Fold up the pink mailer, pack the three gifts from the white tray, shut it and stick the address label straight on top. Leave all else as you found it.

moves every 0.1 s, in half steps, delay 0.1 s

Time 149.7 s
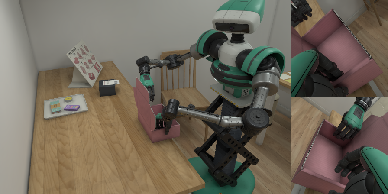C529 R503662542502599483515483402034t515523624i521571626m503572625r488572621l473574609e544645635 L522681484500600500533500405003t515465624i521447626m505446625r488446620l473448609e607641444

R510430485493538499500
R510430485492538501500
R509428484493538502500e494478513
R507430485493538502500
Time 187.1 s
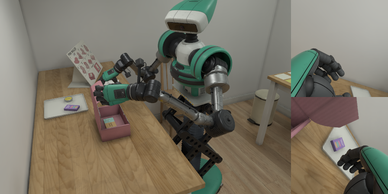C529 R437661572483594530408495462070t514504624i521589626m504589625r487590622l472591608e499664630 L459603453451526583586500551032t515477624i521430625m504430625r487430621l473427609e572641442

R438504503500462500500
R439504488500462500500
R440504484499462502500
R440504484499460502500m500501500r500501500l500501500
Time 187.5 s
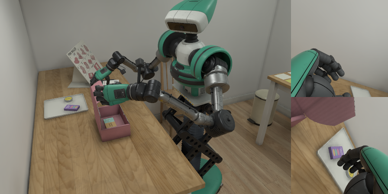C529 R424661575476594525420495441070t514504624i521589626m504589625r487590622l472591609e498661635 L459603453451526583586500551032t515477624i521430625m504430625r487430621l473427609e572641441

R442504482499460502500
R439502483499460502500
R440504481500460500500
R439504483500460500500t500499500i500501500
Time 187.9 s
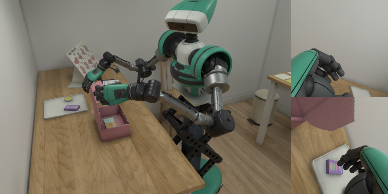C529 R412662571470594517439495421070t515504624i521589626m504590625r487590622l472591609e493657634 L459603453451526583586500551032t515477624i521430625m504430625r487430621l473427609e572641441

R440504481499460502500
R440504484499460502500
R442504482500460500500
R439504483498460499500r500501500
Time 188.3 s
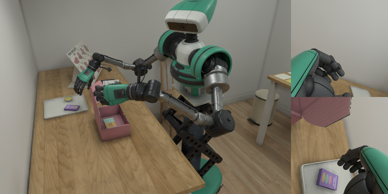C529 R400663568466594508463495407072t514503624i521590626m504590625r487590622l473591609e486651630 L459603453451526583586500551032t515477624i521430625m504430625r487430621l473427609e572641441

R439504483498460499500
R452502489499470502500
R477500494500484503500
hold
